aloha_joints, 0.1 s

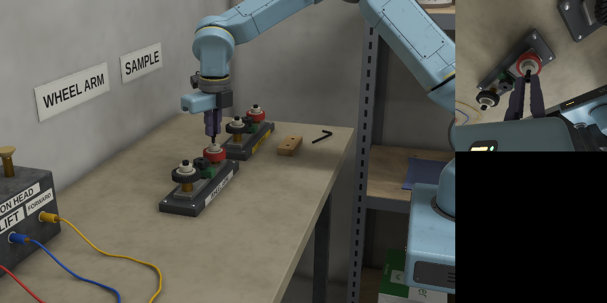R joints 19 40 44 90 -52 72 -137, 605 80 961, 4 -2 -100, -49 -87 0, 10. Torso joints 468. Camera 190 1119 1337, 33 -87 -36, -94 -34 -3
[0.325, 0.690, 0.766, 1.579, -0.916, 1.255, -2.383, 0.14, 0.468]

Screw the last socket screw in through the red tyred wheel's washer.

[0.325, 0.693, 0.764, 1.588, -0.915, 1.243, -2.374, 0.00, 0.468]
